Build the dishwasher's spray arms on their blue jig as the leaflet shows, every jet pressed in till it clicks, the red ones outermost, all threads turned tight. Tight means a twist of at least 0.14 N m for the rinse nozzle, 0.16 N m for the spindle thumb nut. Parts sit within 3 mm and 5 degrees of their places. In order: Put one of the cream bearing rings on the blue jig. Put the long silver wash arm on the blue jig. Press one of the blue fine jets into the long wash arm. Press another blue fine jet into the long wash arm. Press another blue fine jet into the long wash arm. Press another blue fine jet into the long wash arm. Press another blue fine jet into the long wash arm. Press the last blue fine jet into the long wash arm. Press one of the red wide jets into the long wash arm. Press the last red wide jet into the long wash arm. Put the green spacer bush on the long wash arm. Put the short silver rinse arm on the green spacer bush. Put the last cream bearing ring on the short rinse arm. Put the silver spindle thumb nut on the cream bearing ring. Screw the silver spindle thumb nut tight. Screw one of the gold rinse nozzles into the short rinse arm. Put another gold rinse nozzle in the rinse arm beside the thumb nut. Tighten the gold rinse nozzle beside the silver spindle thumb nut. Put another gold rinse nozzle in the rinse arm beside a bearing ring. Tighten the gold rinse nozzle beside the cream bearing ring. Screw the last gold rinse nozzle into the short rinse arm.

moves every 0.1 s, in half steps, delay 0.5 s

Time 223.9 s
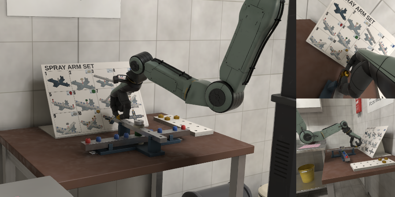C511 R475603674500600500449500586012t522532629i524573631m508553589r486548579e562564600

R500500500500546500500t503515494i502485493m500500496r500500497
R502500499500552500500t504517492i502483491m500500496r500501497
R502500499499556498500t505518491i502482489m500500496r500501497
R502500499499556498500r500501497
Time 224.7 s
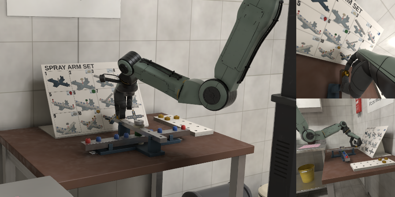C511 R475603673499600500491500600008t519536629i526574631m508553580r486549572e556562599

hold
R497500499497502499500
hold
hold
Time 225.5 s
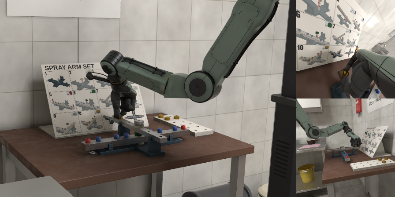C511 R476603673500600500534500594008t518536629i524573630m508554576r486552567e545557603

Rt509518491
hold
hold
hold
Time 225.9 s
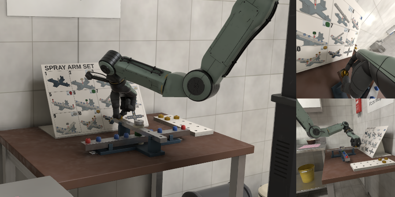C511 R476603673500600500542500591008t518536629i524573630m508554576r486552567e543556603

Rt505510496i501491496
Rt499500500i500499500
Rt500499500i500501500
hold
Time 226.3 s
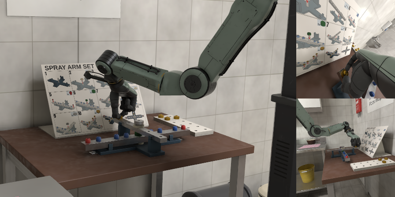C511 R476603673500600500548500588008t518537629i524573630m508554576r486552567e541555604

Rt501498500i500501500
hold
Rt501494502i500505500m500500501r500500501
Rt503494500i499507499m500499506r500498505
Rt503497499m500500507r500499506
Rt503501499i499502500m500500507r500499506
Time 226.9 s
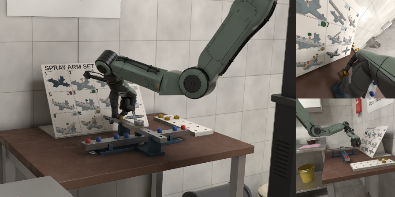C511 R476603673500600500548500588010t517535629i524575631m508554576r486552567e541554604

Rm500500507r500499506
Ri500499500m500499506r500498505
R501490502t501501500r500498504
R504472507m500500502
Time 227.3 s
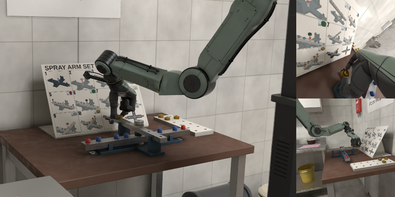C511 R475603673500600500548500588019t519529629i523581630m508553580r486551570e540554605

R517470527500498500500
R537486557500494500500r500500501
R551502579500492500500
R556506588500490500500
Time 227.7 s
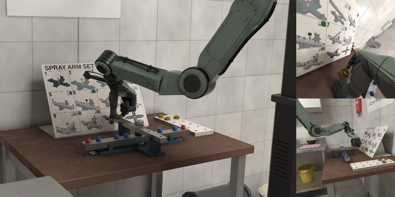C511 R475603673500600500548500588017t521531629i523582630m508552588r486549578e540554605

R558508589500490500500
R557508587500490500500
R557506587503490501500
R558504589503492501500
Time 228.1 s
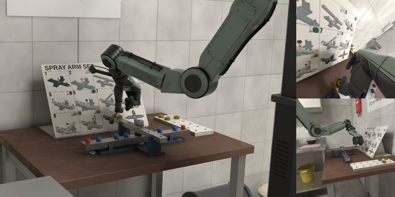C511 R481599681500600500546500589016t522532629i523581630m508553589r486548580e542555607

R558506589502492499500
R556506590502490499500
R556506588503490501500
R556506588503490501500
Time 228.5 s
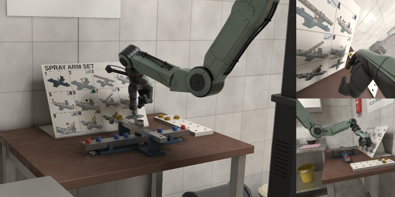C511 R493600701500600499539501592016t522532629i523581630m508553589r486548580e548555614

R556506588503492501500
R553504583501492502500
R542508566501492502500
R526516541
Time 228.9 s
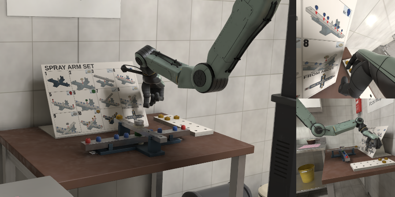C511 R506601721500600499532501595016t522532629i523581630m508553589r486548580e553553623

R511518517
hold
R498500501502500499500
hold
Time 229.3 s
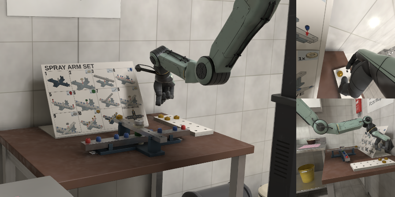C511 R518603739500600499526501597016t522532629i523581630m508553589r486548580e556548633

hold
hold
R496518497
R493534495
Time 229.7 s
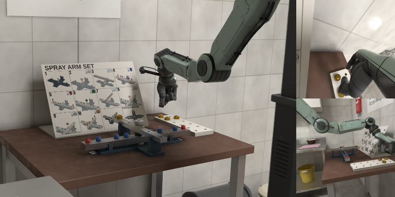C511 R520605743500600499525501597016t522532629i523581630m508553589r486548580e558547637

R493542495
R495542498
R497538499
R499528498
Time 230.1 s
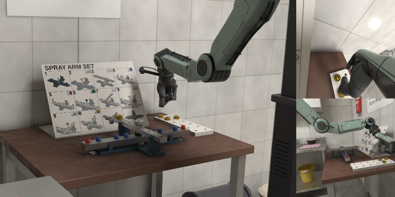C511 R520606743500600500525500597016t522532629i523581630m508553589r486548580e557546637

R499516498
R500504500
hold
hold
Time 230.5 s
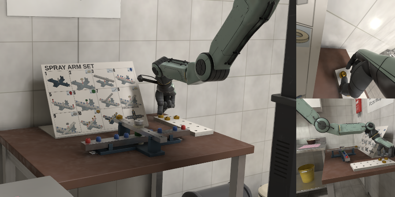C511 R518615742500600499525501597016t522532629i523581630m508553589r486548580e556546637

Rt500501500i500499500
Rt500505500i500496501
hold
Ri501495500
Ri501494500
Rt500498499i500498499
Rt501503498i501496498m500500498r500501497
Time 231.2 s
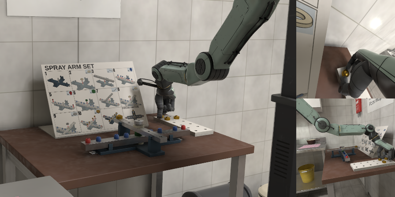C511 R518618742500600500525500597016t522532629i523581630m508553589r486548580e556545638

Rt501508496i501493496m500500496r500500496
R500500500t501509496i501492496
Rt501510497i502490496m500500496r500500497
Rt501509497i502490496m500500496r500500497
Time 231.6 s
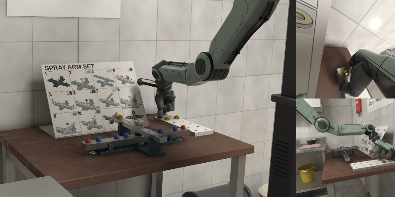C511 R518618742500600500525500597010t522536629i524576631m508553589r486548580e556545638

Rm500500496r500500497
Rm500500496r500501497
R500498500m500500496r500501497
R500488500
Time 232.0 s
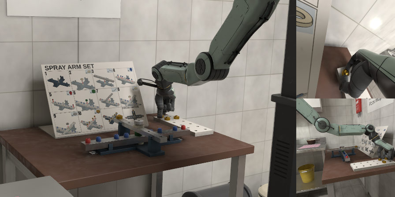C511 R518618742500600500525500597008t523537628i524575630m508553586r486548576e556545638

R499476498500498500500m500501497r500501497
R499466494500494500500
R499466485500490500500
R495474469500480500500m500500499r500501498
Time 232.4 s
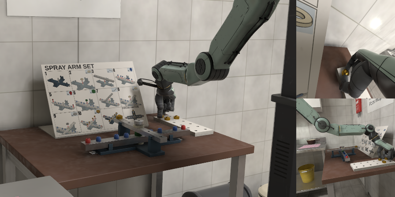C511 R518618742500600500525500597008t523537628i524575630m508553581r486549573e556545638

R492486450500468500500
R490490442500462500500
R490490442500462500500
R490490442498462501500
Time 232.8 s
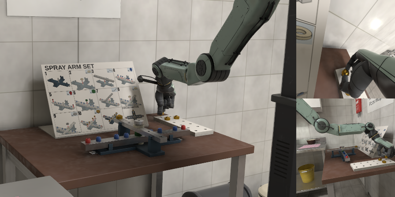C511 R518613742500600500523500597009t523537628i524575630m508554577r486550569e557547636

R490492442498462501500
R491490444498462501500
R491490444498462501500
R490490442498462501500
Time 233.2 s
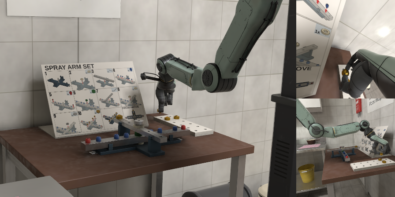C511 R517609732500600500502500600009t523537628i524575630m508554576r486551567e562555626

R488492443498462501500
R486492444498462501500
R485490445498462501500
R483490446498460501500
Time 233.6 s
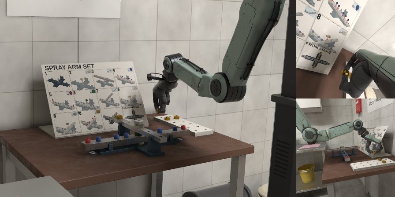C511 R515607720500600501473500596008t523537628i524575630m508554576r486551567e568560616

R480490445498460501500
R477490447498462501500
R475492448497462499500
R476492450497462499500
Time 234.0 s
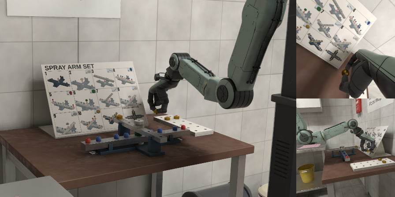C511 R512605707500600501447499585008t523537628i524575630m508554576r486551567e572564609

R473490449498462501500
R471490450498462501500
R469490451498462501500
R466490452498462501500
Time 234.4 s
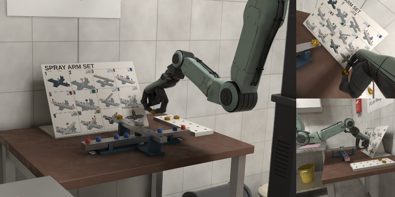C511 R508602695500600501425499566008t523537628i524575630m508554576r486551567e574565605

R466490452497462499500
R465490451497462499500
R466490452498462501500
R466490452498462501500
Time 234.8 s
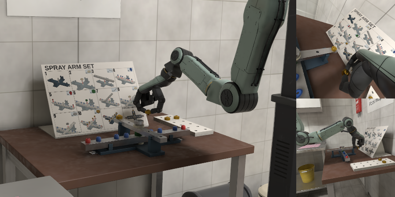C511 R502600684500600501409500542008t523537628i524575630m508554576r486551567e574565604

R469490453498462501500
R469490453498462501500
R470492457497466499500
R478502471497476499500
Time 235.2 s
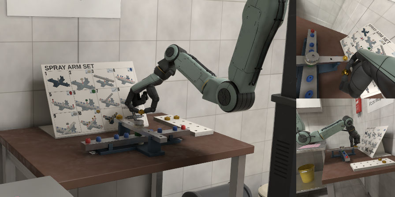C511 R495598673500600501401500514008t523537628i524575630m508554576r486551567e571565605

R487512484498488501500
R496512493
hold
R501500502500500500500
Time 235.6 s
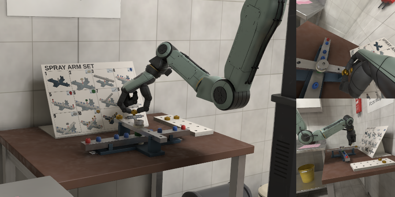C511 R488596662500600501401500485008t523537628i524575630m508554576r486551567e567564607

hold
R500500500
hold
hold
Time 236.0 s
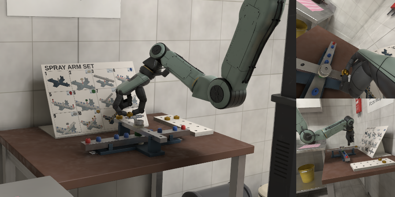C511 R484597658500600500404500473008t523537628i524575630m508554576r486551567e565563607

R500512500
R498526501
R498528501
R500522500
R500512500
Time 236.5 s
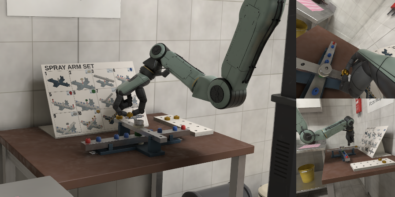C511 R485597658500600500404500473008t523537628i524575630m508554576r486551567e565563607

hold
R502502499
hold
Rt502511496i502488495
